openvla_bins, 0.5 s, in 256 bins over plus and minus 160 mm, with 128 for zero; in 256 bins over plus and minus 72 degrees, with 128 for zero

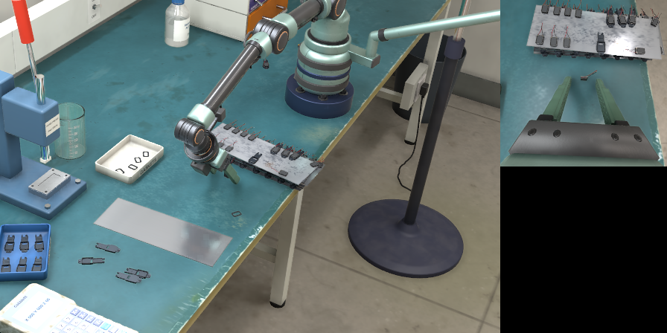R -58 16 1811, 26 36 90, 84 37 -39, 48. Camera 1898, 9 -81 -58

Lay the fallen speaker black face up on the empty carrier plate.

129 128 129 128 128 128 47
